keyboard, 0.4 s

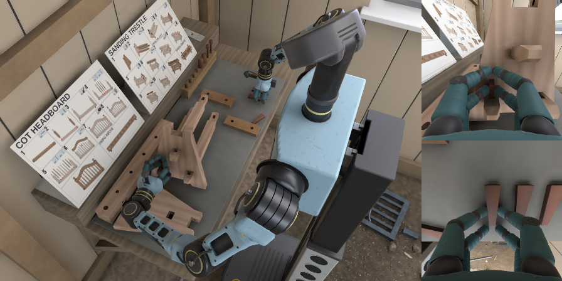R 222 1174 1126, 0 100 0, 42 0 91, 14, tips 19 -14 132, 19 17 132, -19 14 131, -19 -13 131. L -179 1063 711, 29 6 95, 96 0 -29, 0, tips 19 8 131, 19 -8 131, -19 -10 128, -19 11 128. Base. Camera 1201, 0 80 60, 100 0 0

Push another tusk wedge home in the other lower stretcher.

R> thumb -1 0 -1 middle 0 -4 0 ring 0 5 0
